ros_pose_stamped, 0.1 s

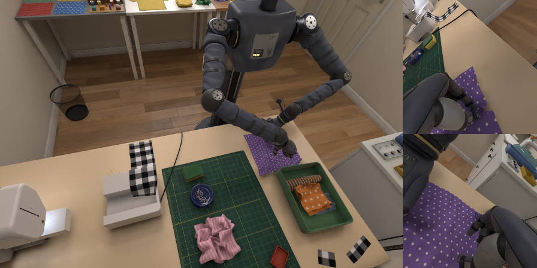R 518 18 837, 0 0 -100, 7 100 0, 21, tips 15 22 124, 15 72 125, 6 44 74, -10 40 66, -21 39 59. L 350 30 766, 1 0 -100, -3 100 0, 0, tips 16 -39 125, 17 -53 126, 6 -45 63, -10 -43 56, -22 -42 50. Base. Camera 874 -573 1677, -54 23 -81, 28 96 8
right_pose: {position: {x: 0.5178, y: 0.0179, z: 0.8369}, orientation: {x: -0.033, y: -0.999, z: 0.002, w: 0.000}}
right_gripper: {position: 0.0213}
right_thumb: {thumb_x: 0.0152, thumb_y: 0.0216, thumb_z: 0.1244}
right_index: {index_x: 0.0152, index_y: 0.0721, index_z: 0.1253}
right_middle: {middle_x: 0.0065, middle_y: 0.0436, middle_z: 0.0743}
right_ring: {ring_x: -0.0099, ring_y: 0.0400, ring_z: 0.0660}
right_little: {little_x: -0.0212, little_y: 0.0390, little_z: 0.0592}
left_pose: {position: {x: 0.3503, y: 0.0303, z: 0.7656}, orientation: {x: -0.017, y: 1.000, z: 0.001, w: 0.005}}
left_gripper: {position: 0.0000}
left_thumb: {thumb_x: 0.0157, thumb_y: -0.0388, thumb_z: 0.1250}
left_index: {index_x: 0.0173, index_y: -0.0532, index_z: 0.1262}
left_middle: {middle_x: 0.0063, middle_y: -0.0448, middle_z: 0.0629}
left_ring: {ring_x: -0.0100, ring_y: -0.0429, ring_z: 0.0557}
left_little: {little_x: -0.0218, little_y: -0.0419, little_z: 0.0505}
base: {forward: 0.0000, left: 0.0000, turn_left: 0.000}

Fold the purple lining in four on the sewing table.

right_pose: {position: {x: 0.5181, y: 0.0179, z: 0.8368}, orientation: {x: -0.033, y: -0.999, z: 0.002, w: 0.000}}
right_gripper: {position: 0.0211}
right_thumb: {thumb_x: 0.0152, thumb_y: 0.0217, thumb_z: 0.1244}
right_index: {index_x: 0.0151, index_y: 0.0718, index_z: 0.1253}
right_middle: {middle_x: 0.0064, middle_y: 0.0431, middle_z: 0.0744}
right_ring: {ring_x: -0.0100, ring_y: 0.0401, ring_z: 0.0653}
right_little: {little_x: -0.0209, little_y: 0.0390, little_z: 0.0592}
left_pose: {position: {x: 0.3497, y: 0.0309, z: 0.7634}, orientation: {x: -0.017, y: 1.000, z: 0.001, w: 0.004}}
left_thumb: {thumb_x: 0.0172, thumb_y: -0.0603, thumb_z: 0.1160}
left_index: {index_x: 0.0208, index_y: -0.0302, index_z: 0.1162}
left_middle: {middle_x: 0.0063, middle_y: -0.0448, middle_z: 0.0628}
left_ring: {ring_x: -0.0101, ring_y: -0.0431, ring_z: 0.0554}
left_little: {little_x: -0.0218, little_y: -0.0419, little_z: 0.0515}
